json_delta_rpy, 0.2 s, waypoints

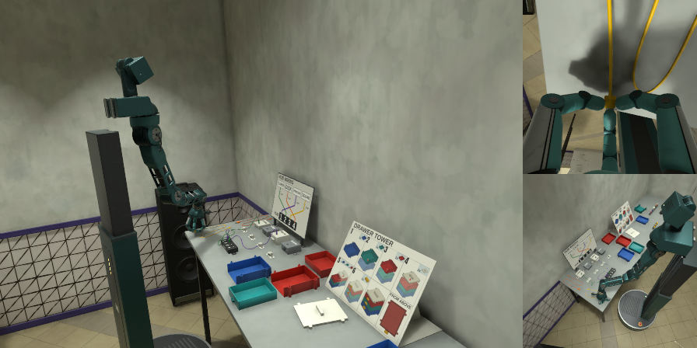R 362 233 21, -27 -3 -96, -39 -91 14, 14, tips 0 -17 136, 16 9 136, -9 5 134. Base. Camera -496 -1641 825, 58 78 -23, 79 -61 -6

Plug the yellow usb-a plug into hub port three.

{"arm": {"position": {"x": -0.4, "y": -0.1, "z": 14.3}, "rotation": {"roll": -0.1, "pitch": 0.1, "yaw": 0.0}, "grip": 0.00, "thumb": {"thumb_x": 0.0, "thumb_y": 3.4, "thumb_z": -2.0}, "index": {"index_x": -5.4, "index_y": -3.2, "index_z": -3.1}, "middle": {"middle_x": -0.1, "middle_y": 0.0, "middle_z": -0.1}}}
